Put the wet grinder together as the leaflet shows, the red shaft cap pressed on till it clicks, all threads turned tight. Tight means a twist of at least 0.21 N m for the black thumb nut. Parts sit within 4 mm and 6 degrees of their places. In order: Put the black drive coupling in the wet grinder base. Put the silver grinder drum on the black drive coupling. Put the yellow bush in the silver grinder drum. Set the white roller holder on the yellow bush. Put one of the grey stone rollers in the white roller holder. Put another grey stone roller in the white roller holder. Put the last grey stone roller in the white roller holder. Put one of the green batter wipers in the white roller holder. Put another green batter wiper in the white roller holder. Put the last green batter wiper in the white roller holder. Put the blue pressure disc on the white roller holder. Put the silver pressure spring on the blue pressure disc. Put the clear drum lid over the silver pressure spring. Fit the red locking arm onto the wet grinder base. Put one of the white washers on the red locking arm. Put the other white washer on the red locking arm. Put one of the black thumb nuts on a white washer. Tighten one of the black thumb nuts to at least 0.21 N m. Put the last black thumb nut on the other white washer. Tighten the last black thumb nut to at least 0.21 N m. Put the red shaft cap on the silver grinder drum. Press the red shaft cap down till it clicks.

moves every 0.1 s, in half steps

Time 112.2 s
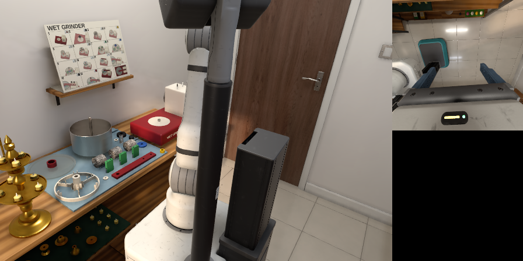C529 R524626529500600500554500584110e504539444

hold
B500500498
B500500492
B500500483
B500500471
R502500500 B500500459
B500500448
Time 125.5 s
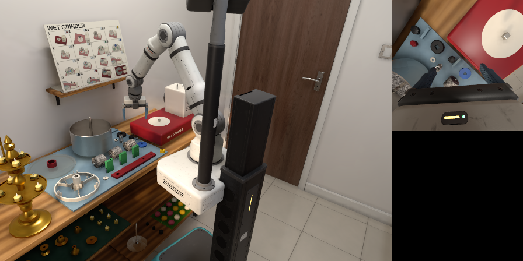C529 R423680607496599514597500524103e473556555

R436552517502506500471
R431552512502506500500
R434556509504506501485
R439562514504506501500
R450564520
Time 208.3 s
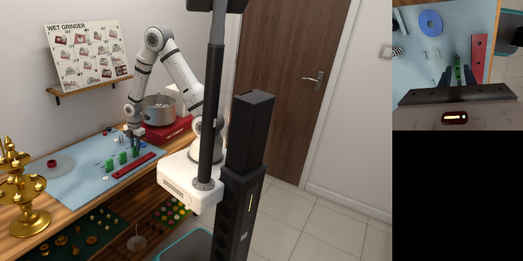C529 R431702561501600500582499443030e463558544

hold
hold
hold
hold
hold
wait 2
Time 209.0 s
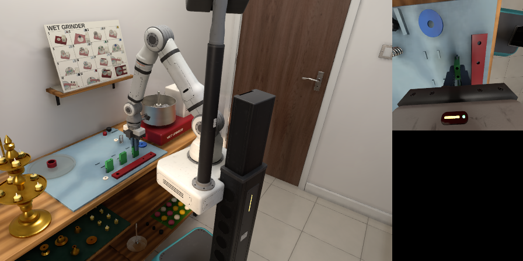C529 R431702561501600500582499443013e463558544

R500476498
R502446500
R503416509
R507402519
R508398538
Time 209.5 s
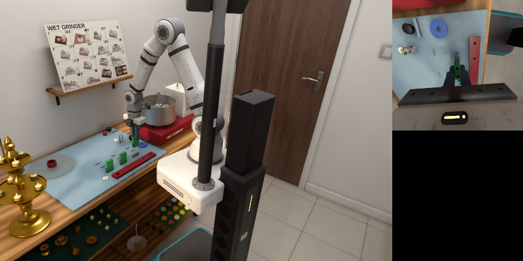C529 R432685564501600500582500443013e474550539

R513402555
R516410570500502500500
R519416578
R519420580
R518420582
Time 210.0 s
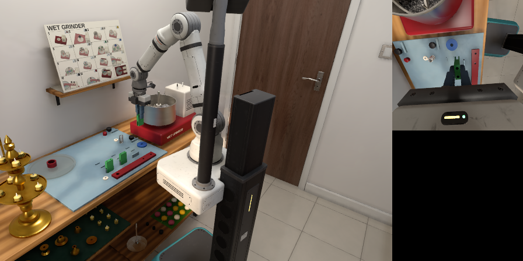C529 R436663582500600500581500442013e489543537

R520420583
R520422585
R521426587
R521432589
R523448591
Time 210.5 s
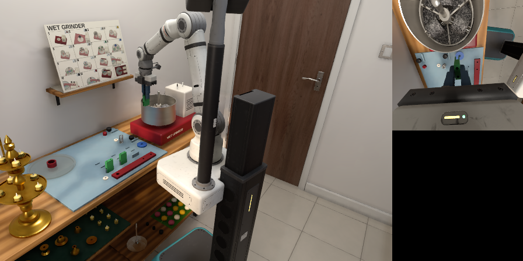C529 R441644603500600500581500442013e495542541

R525470592
R521502579
R516528560
R509554532
R504570513502500500500
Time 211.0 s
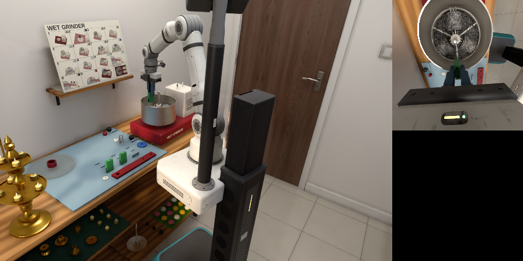C529 R445649619501600500581499442013e492547551

R502568502
R500552500
R500528498
hold
hold
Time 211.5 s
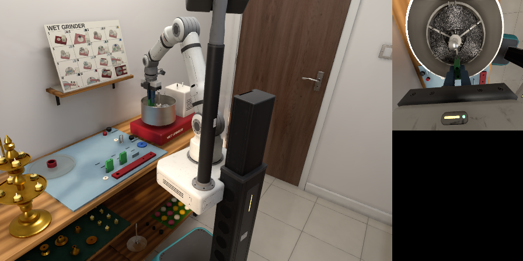C529 R445658619500600500581500442013e490549555

hold
hold
R500510500
R502522500
R502530500
R500528500
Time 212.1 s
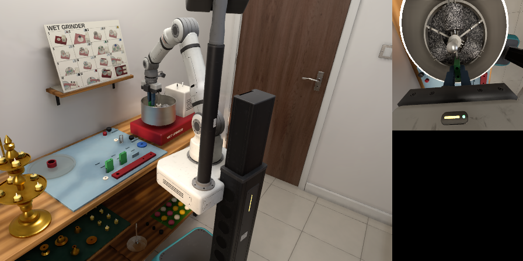C529 R445663619500600500581500442013e489550556

R500526500
R500524500
R500526500
R500526500
R500526500
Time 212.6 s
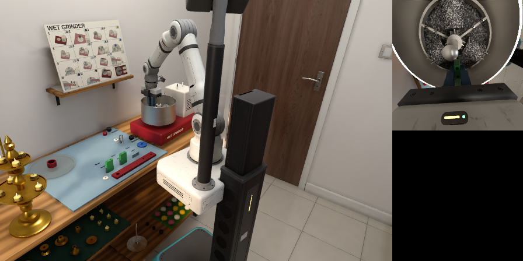C529 R445669619500600500581500442013e487552559

R500524500
R500522500
R500520500
R500512500
hold
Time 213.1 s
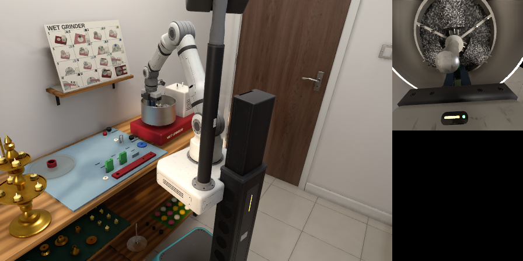C529 R445674619500600500581500442013e485554561

hold
hold
R500500500500500500510
R500500500500500500509
hold
hold
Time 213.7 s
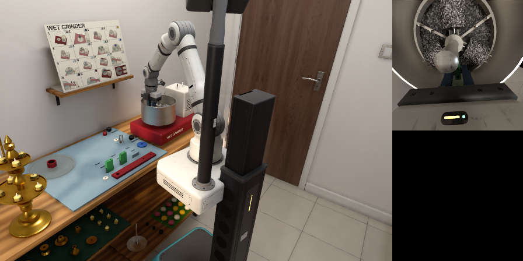C529 R445674619500600500581500442022e485554561

R500498500
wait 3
R500474500
R500446500
R500420500
R501416496
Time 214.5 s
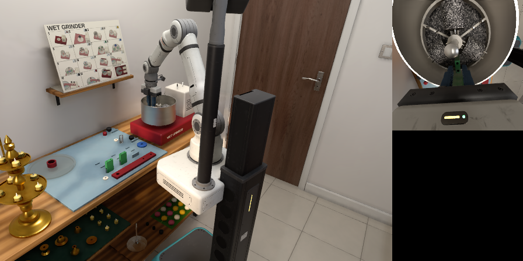C529 R445665619500600500581500442022e488551557

R495428485
R487448467500500500503
R478478439
R470506416
R466530401
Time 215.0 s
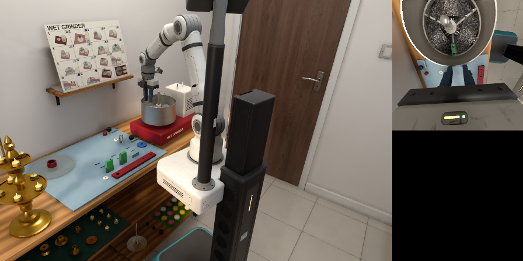C529 R441655608500600501581500442025e491546547

R465544399
R464552400498500500500
R464554402498500500503
R464556402
R466558403500500502505
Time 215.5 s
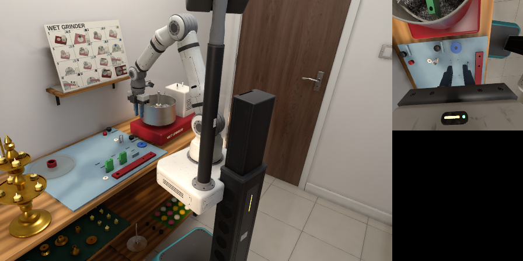C529 R432667583501600500581500442025e485545540

R466558403
R466558403
R466558403498500500500
R466558405
R467556409
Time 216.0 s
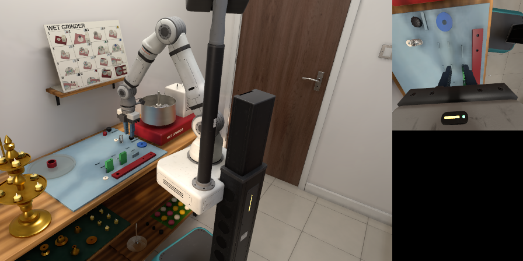C529 R424682558501600500581499442030e474549535

R470552418
R479542435
R485530455
R492514476
hold
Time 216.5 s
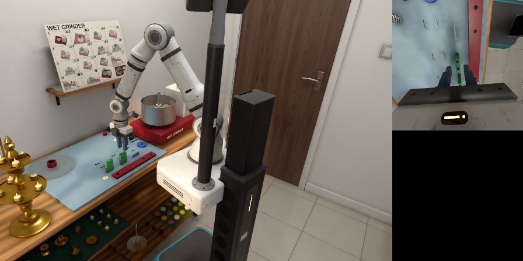C529 R419691544501600500581500442030e465553530

R500500500
hold
hold
R500512500
R500526500
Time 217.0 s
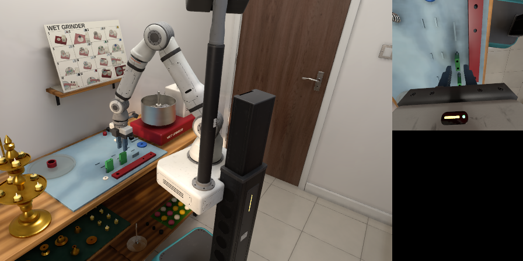C529 R419692544500600500581500442030e464553531

R500540500
R500542500
R500536500
R500528500
R500516500
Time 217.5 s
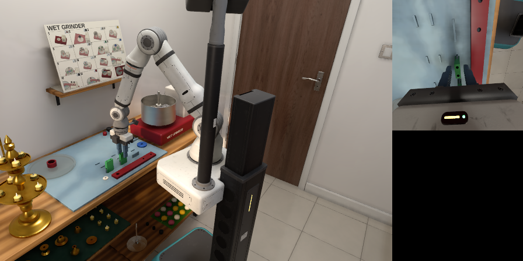C529 R419701544501600500581499442030e457559533

hold
hold
R500498500500500500471
hold
hold
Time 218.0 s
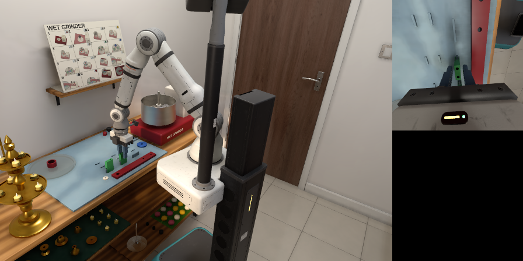C529 R419702544501600500581499442021e457559533

hold
hold
hold
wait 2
R500474500
R502444502
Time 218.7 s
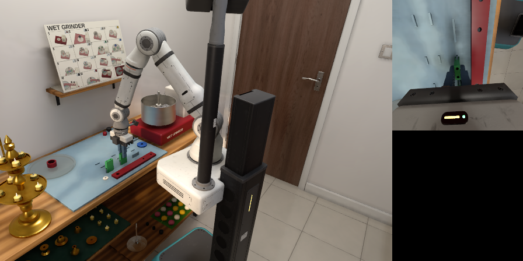C529 R419701544501600500581499442013e458558532

R504414513500496500500
R508402526500492500500
R514400549500484500500
R520408570500480500500
R524420585500476500500
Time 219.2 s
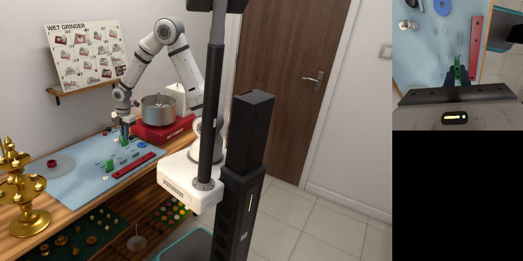C529 R422678553500600500587500450013e476547531

R525428592500472500500
R526434594500470498500
R528436598502470498500
R527438600502472498500
R529440600502470500500
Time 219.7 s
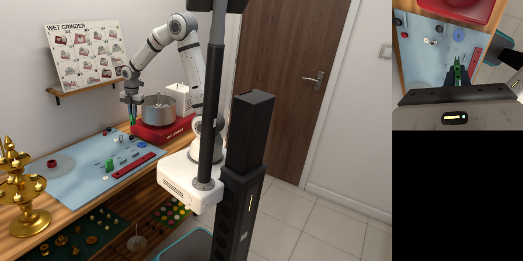C529 R428661577500600500596500473013e487543536

R530440599500470500500
R527442600500470500500
R527444602502470498500
R529450604502468498500
R531456605500468500500
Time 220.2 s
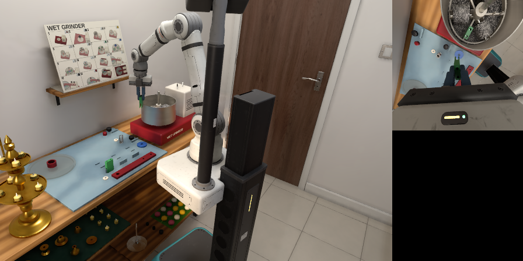C529 R435646602500600500600500499013e491544543

R532462607500468500500
R532468611502468500500
R532474611502468500500
R533486611500468500500
R534500609500468498500
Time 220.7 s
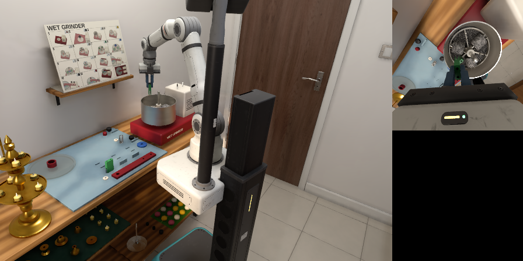C529 R443639630500600499596500527013e491550557

R531524593502474498500
R522546571502480500500
R514566539502488500500
R507576517500494500500
R502570502
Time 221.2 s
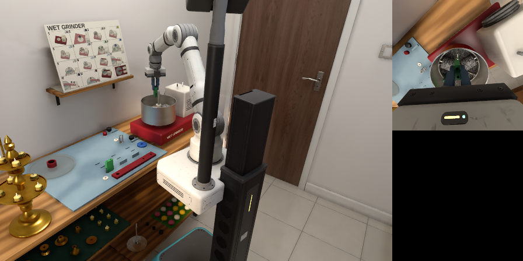C529 R448651645500600499591500542013e488558570

R500552500
R500528498
R500510498
hold
hold
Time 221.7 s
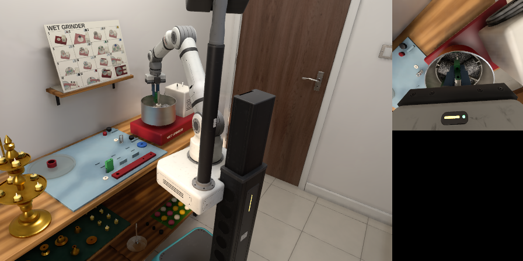C529 R448658645500600500591500542013e487560572

hold
R500510500
R500522500
R500528500
R500526500
R500524500
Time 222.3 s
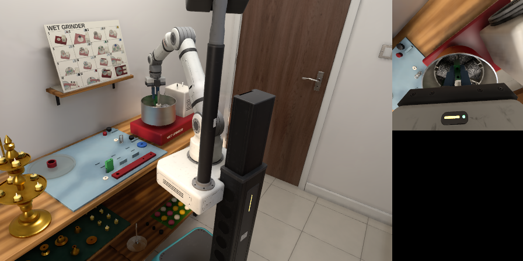C529 R448663645500600499591500542013e487561573

R500526500
R500526500
R500526500
R500524500
R500524500
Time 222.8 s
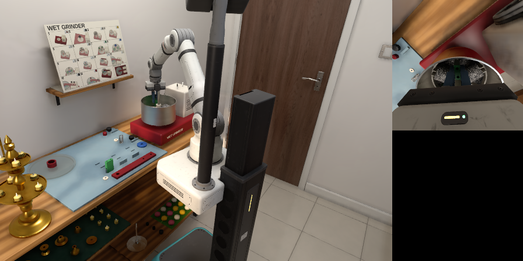C529 R448670645500600499591500542013e485564575

R500522500
R500520500
R500512500
hold
hold
hold
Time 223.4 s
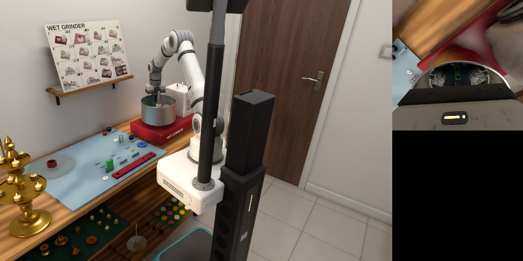C529 R448674645500600500591500542013e485565577

hold
R500500500500500500510
R500500500500500500509
hold
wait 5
R502474498
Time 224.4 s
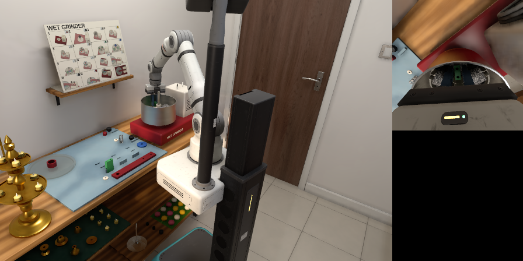C529 R448674646500600499591500542022e485565577

R502446498
R500420500
R498414498
R490420486500492500500
R483434469500484500500
